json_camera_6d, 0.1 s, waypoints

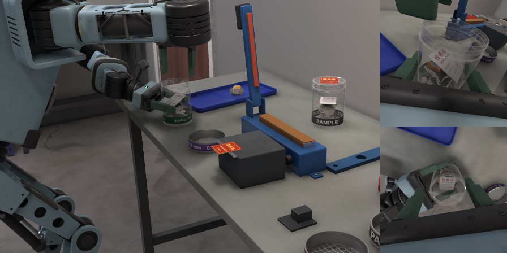R -34 -160 1434, 3 94 34, 86 15 -49, 79. L -34 -64 1443, 91 29 -31, -40 36 -85, 81. Base. Camera 527, -6 -93 -37
{"right": {"position": [-0.034, -0.160, 1.434], "rotation": [0.510, -0.302, 0.805, 0.860, 0.150, -0.488], "gripper": 0.079}, "left": {"position": [-0.034, -0.064, 1.443], "rotation": [0.132, -0.890, -0.437, -0.399, 0.355, -0.845], "gripper": 0.081}, "base": [0.000, 0.000, 0.000]}

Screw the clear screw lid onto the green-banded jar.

{"right": {"position": [-0.028, -0.161, 1.458], "rotation": [0.340, -0.332, 0.880, 0.940, 0.085, -0.331], "gripper": 0.104}, "left": {"position": [-0.034, -0.063, 1.444], "rotation": [0.134, -0.888, -0.441, -0.400, 0.358, -0.843], "gripper": 0.076}, "base": [0.000, 0.000, 0.000]}
